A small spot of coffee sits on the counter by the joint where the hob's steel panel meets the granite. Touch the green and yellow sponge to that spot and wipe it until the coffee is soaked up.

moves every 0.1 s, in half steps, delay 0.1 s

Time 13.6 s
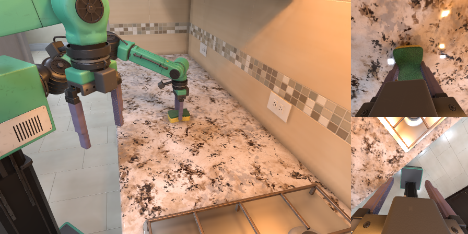C531 R463566343500600500448500414080e397519311 L506634474500600500527500404050e434553471

hold
hold
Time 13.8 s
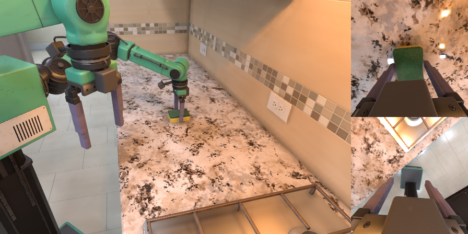C531 R463566343500600500448500414080e397519311 L506634474500600500527500404080e434553471

L496496500
L496486500
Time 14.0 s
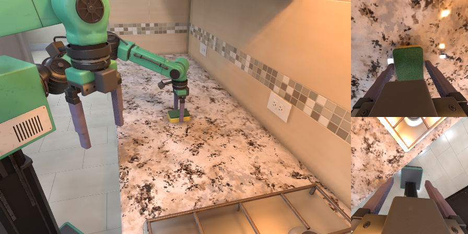C531 R463566343500600500448500414080e397519311 L506634474500600500527500404080e434553471

L497470498
L497448498
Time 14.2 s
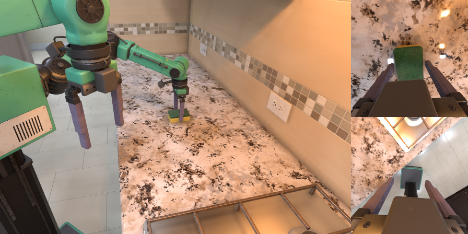C531 R463566343500600500448500414080e397519311 L506631474500600500527500404080e433552471

L495432497
L485420493
